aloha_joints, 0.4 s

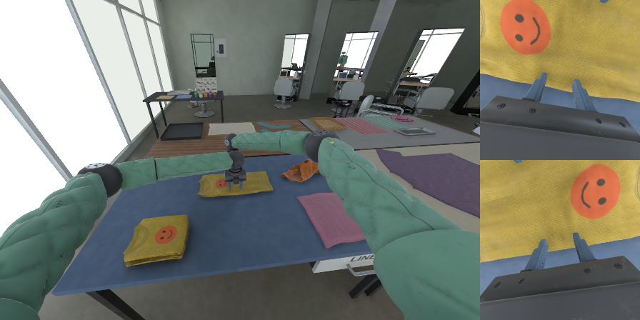R joints 87 16 -108 59 -77 78 40, 962 -68 844, -14 0 -99, -1 100 0, 50. L joints 79 19 -95 88 71 -78 72, 824 -67 843, 14 0 -99, 0 -100 0, 50. Torso joints 695. Base. Head -7 33. Camera 157 -11 1474, 83 -10 -55, -12 -99 0
[1.376, 0.334, -1.654, 1.542, 1.242, -1.370, 1.255, 0.45, 1.524, 0.281, -1.891, 1.028, -1.351, 1.359, 0.706, 0.45, 0.695, 0.000, 0.000, 0.000, -0.122, 0.575]

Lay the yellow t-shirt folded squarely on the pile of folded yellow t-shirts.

[1.365, 0.332, -1.673, 1.537, 1.231, -1.348, 1.261, 0.45, 1.503, 0.271, -1.894, 1.005, -1.355, 1.344, 0.704, 0.45, 0.697, 0.000, 0.000, 0.000, -0.122, 0.575]
